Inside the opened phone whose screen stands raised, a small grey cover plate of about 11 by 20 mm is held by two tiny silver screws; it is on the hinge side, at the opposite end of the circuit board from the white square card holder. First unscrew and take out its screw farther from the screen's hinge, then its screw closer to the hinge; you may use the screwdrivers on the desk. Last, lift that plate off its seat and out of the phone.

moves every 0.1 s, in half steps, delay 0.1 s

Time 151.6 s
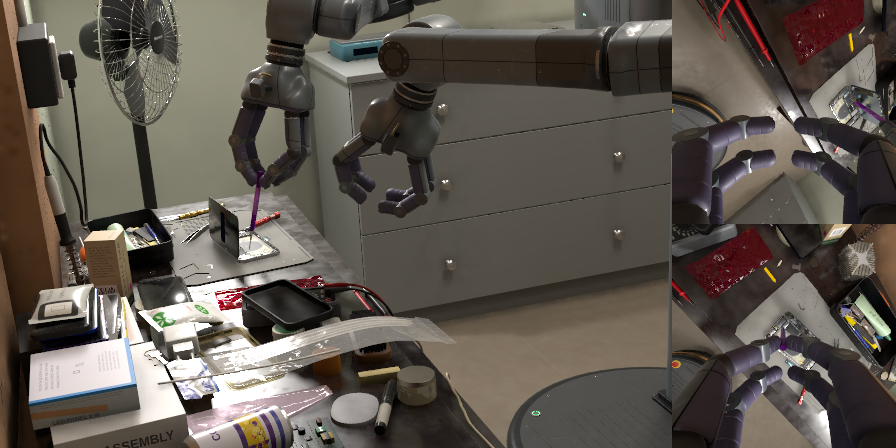C519 R457613648473596487417484553002t522489675i522510675m478513675r478488675e513558757 L500620627464591523412459525020t522519656i522481656m478481656r478519656e606558545

R504508493485552494500
hold
hold
R500498500
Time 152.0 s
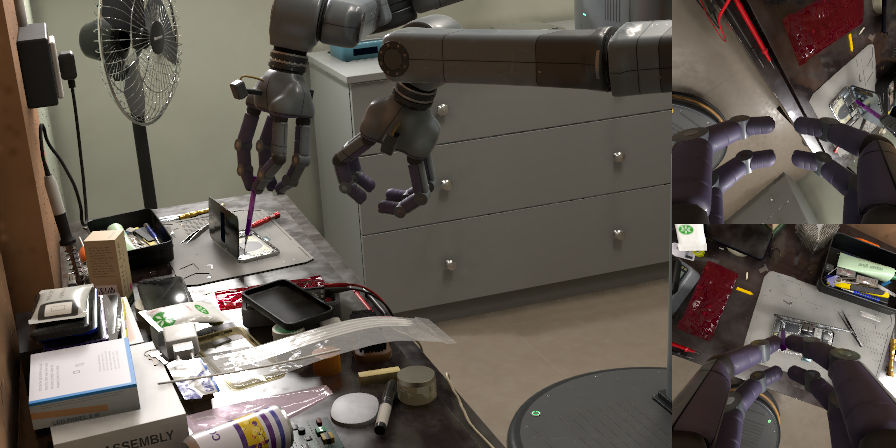C519 R458614647473595488438493578002t522489675i522510675m478513675r478488675e514561756 L500620627464591523412459525020t522519656i522481656m478481656r478519656e606558545

hold
hold
R500502500
R500504500
R500506500
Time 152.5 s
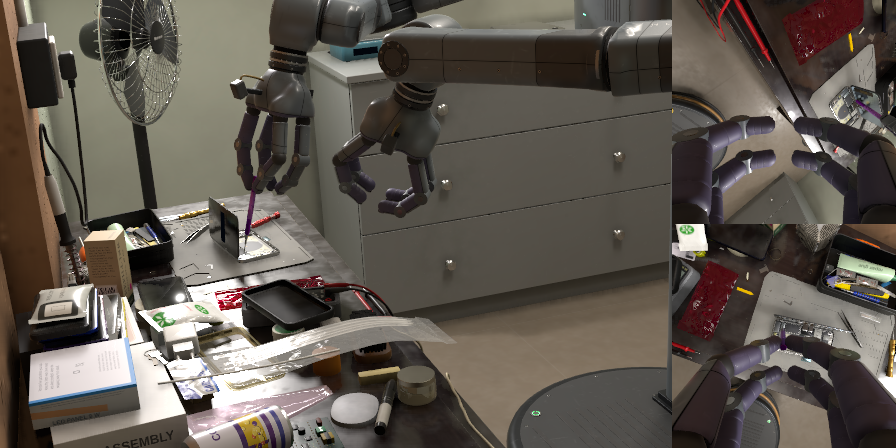C519 R458614646473595487438493578002t522489675i522510675m478513675r478488675e514561756 L500620627464591523412459525020t522519656i522481656m478481656r478519656e606558545

R498504499
R498504499
hold
R500506500
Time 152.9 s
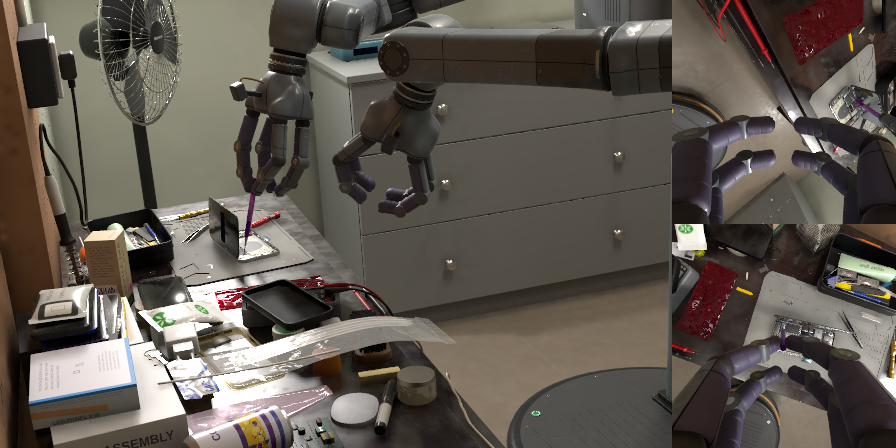C519 R458615646473595487438493578002t522489675i522510675m478513675r478488675e514561756 L500620627464590523412459525020t522519656i522481656m478481656r478519656e606558545

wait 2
R499500502502502501500
R498496501
R488492497503500497500
R482490491505500491500
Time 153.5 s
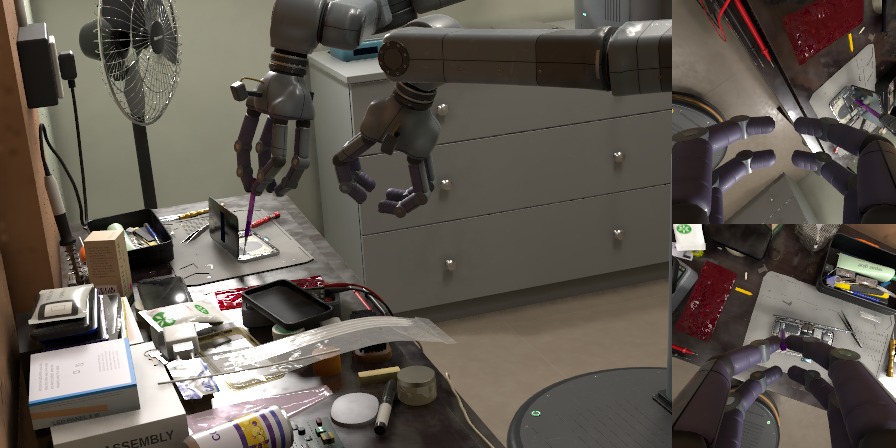C519 R457615646473595488438492578002t522489675i522510675m478513675r478488675e513561754 L500620627464591523412459525020t522519656i522481656m478481656r478519656e606558545

R478492490505500489500
R482496491505500489500
R489496495
R496496499
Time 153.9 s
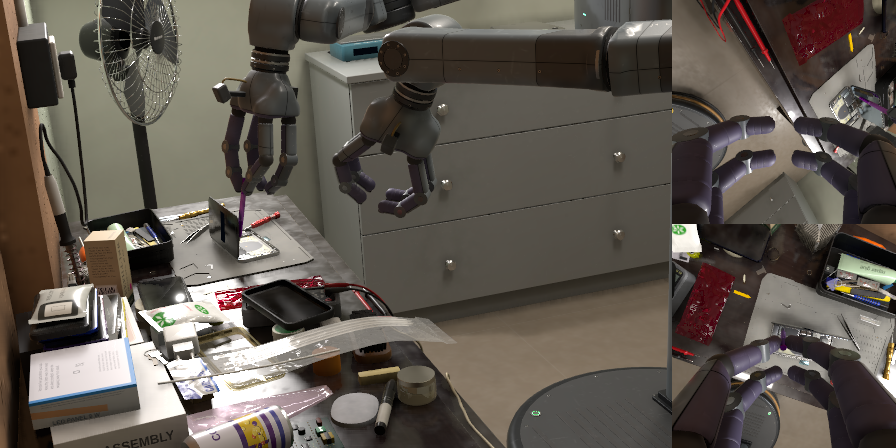C519 R453613644480598492438494578002t522489675i522510675m478513675r478488675e512559748 L500620627464591523412459525020t522519656i522481656m478481656r478519656e606558545

R500498500500500500500
hold
hold
R500502500
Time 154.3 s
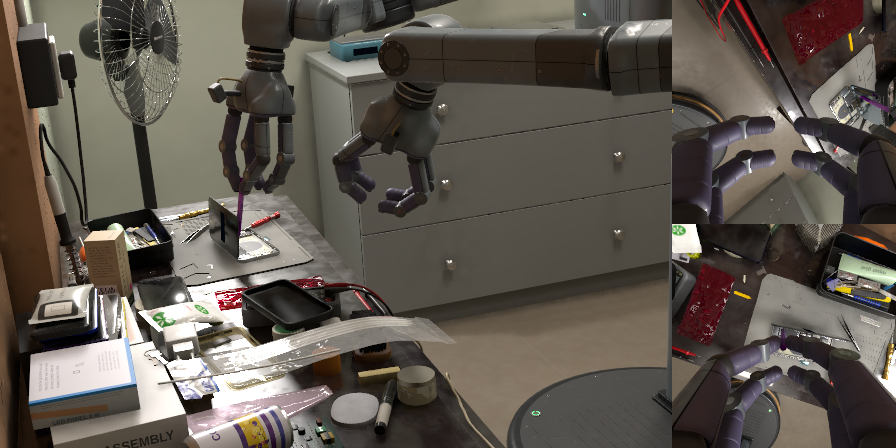C519 R453613644480598492438494578002t522489675i522510675m478513675r478488675e512559747 L500620627464591523412459525020t522519656i522481656m478481656r478519656e606558545

R500504500501500498500
R500506500
R500506500
hold
hold
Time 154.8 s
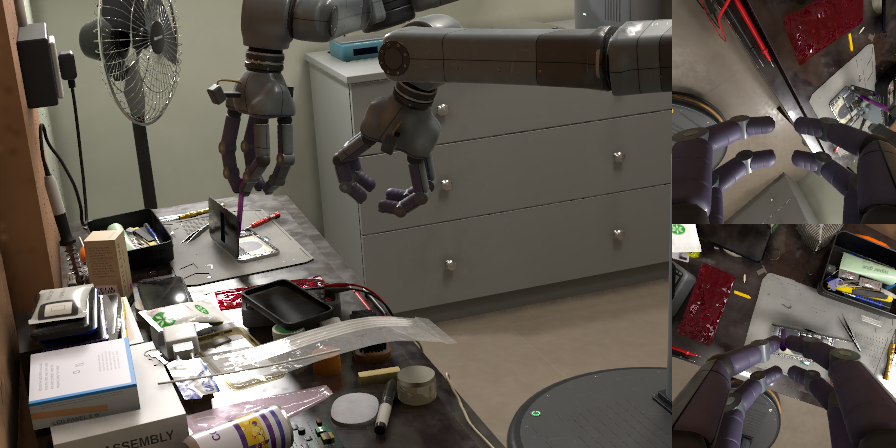C519 R453613644481598492438494578002t522489675i522510675m478513675r478488675e512559747 L500620627464590523412459525020t522519656i522481656m478481656r478519656e606558545

R499502502
R500498500
R500498500
R502498501
R502500501
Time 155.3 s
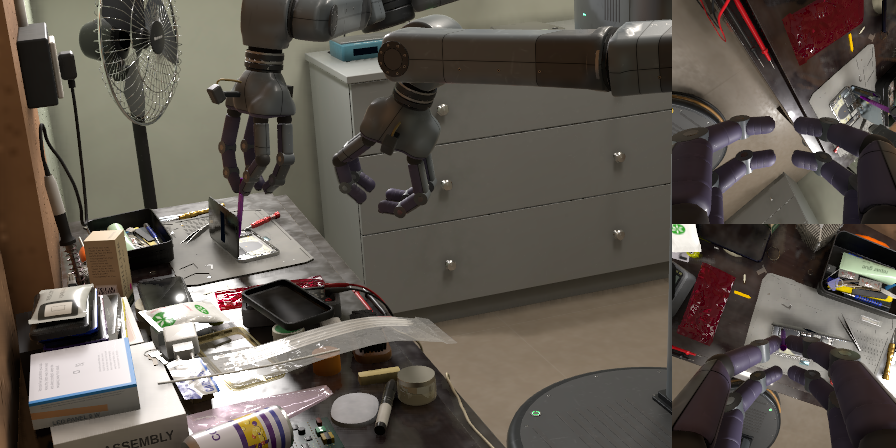C519 R453613644481598492438494578002t522489675i522510675m478513675r478488675e512559747 L500620627464591523412459525020t522519656i522481656m478481656r478519656e606558545

R500502500
R500502500
hold
hold
R500502500
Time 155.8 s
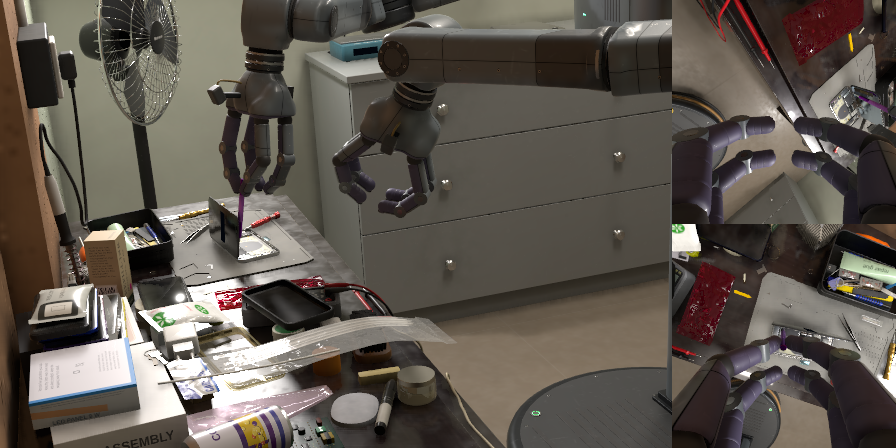C519 R453614644481598492438494578002t522489675i522510675m478513675r478488675e512559747 L500620627464591523412459525020t522519656i522481656m478481656r478519656e606558545

hold
R500502500
R500502500
R503504503
R505504504
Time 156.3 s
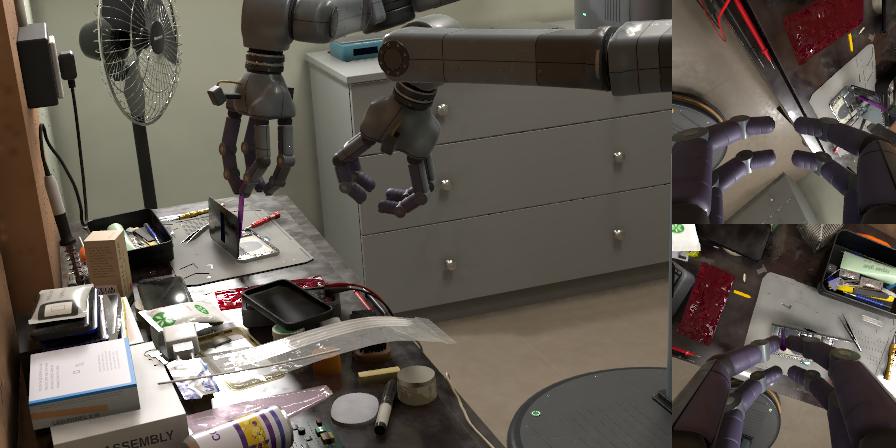C519 R453614644481598492438494578002t522489675i522510675m478513675r478488675e512559747 L500620627464591523412459525020t522519656i522481656m478481656r478519656e606558545

R507502504
R505502504
R506504502
R506504502
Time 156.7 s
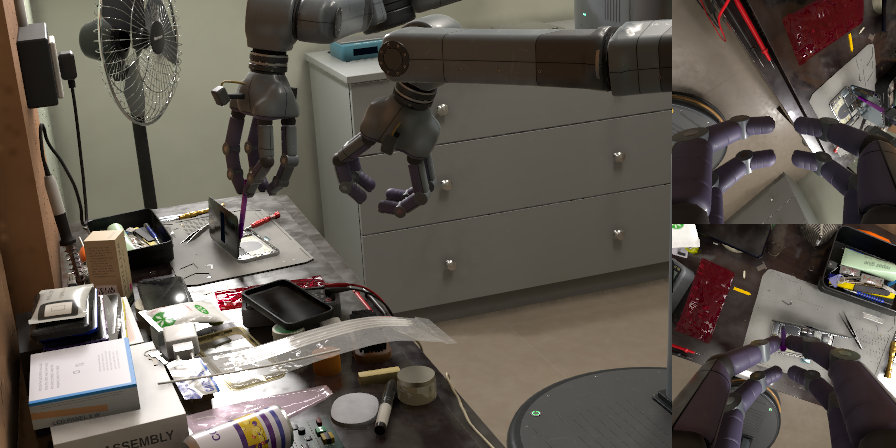C519 R455614645481598492438494578002t522489675i522510675m478513675r478488675e512560748 L500620627464591523412459525020t522519656i522481656m478481656r478519656e606558545

R507502504
R505504504
R505504504
R505502504e500496506
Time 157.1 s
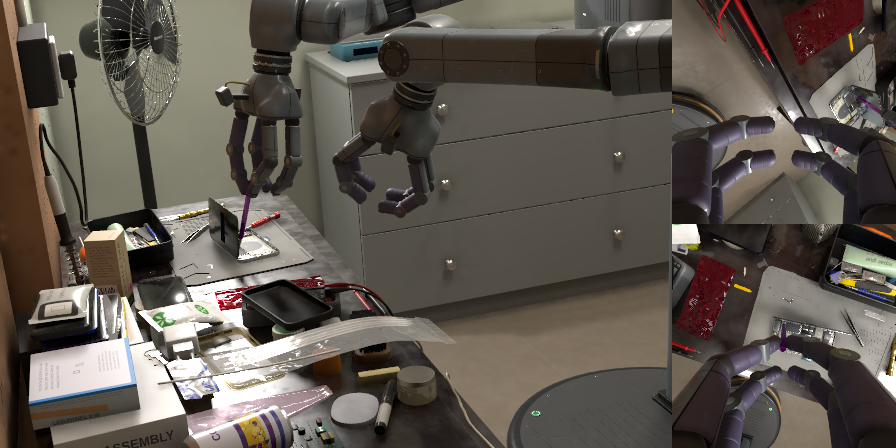C519 R456615646481598492438494578002t522489675i522510675m478513675r478488675e513560750 L500620627464591523412459525020t522519656i522481656m478481656r478519656e606558545

R506502502e499494504
R504502501
hold
hold
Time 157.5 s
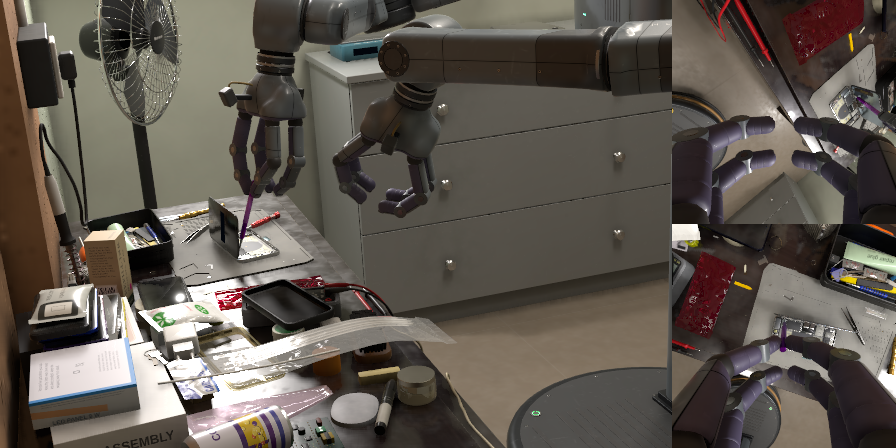C519 R457615646481598492438494578002t522489675i522510675m478513675r478488675e512560750 L500620627464591523412459525020t522519656i522481656m478481656r478519656e606558545

hold
hold
R502500501
hold
R502500501
R502500501
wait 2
